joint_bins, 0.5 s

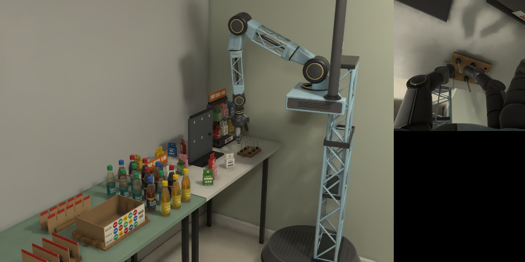R joints -1 58 -10 125 -24 -3 103, 521 -99 910, 0 -12 -99, 13 -98 12, 17, tips 0 -21 176, 30 122 159, 0 19 178, -30 123 158. Torso joints 772. Base. Camera -307 2625 1901, 36 -88 -31, -92 -38 0

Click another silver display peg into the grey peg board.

140 147 140 104 126 163 118 28 128 128 128 128 128 128 128 128 128 128 128 128 128 128 128 128
